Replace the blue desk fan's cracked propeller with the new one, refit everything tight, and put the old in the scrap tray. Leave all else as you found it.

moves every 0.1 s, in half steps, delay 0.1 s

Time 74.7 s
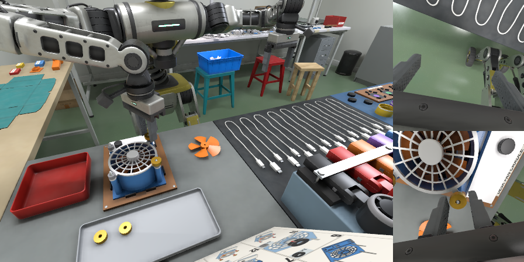C537 R466584356499600500436500577031e397511349 L580564441500600500412500453110e582530510

R500500500499618498500e496494502
R501500502500618500500
R501500502500616500500
R500500500498616501500e504494500
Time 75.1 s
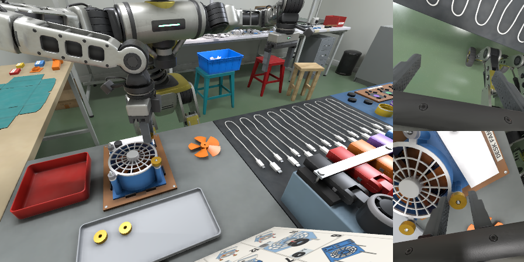C537 R466584356500600500507500600031e397511349 L580564441500600500412500453110e582530510

R499500498498616501500
R500500500500616500500
R500500500500618500500
R500500500500618500500e503492501
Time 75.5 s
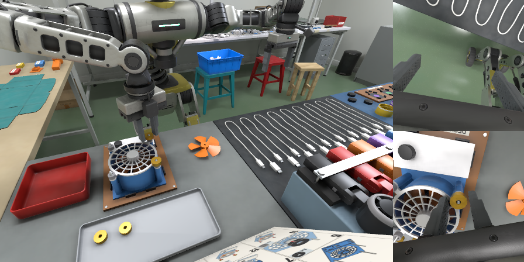C537 R466584356500600500580500560031e397510349 L580564441500600500412500453110e582530510

R500500500498616501500
R500500500498616501500
R500500500500616500500
R500500500500618500500e503494501
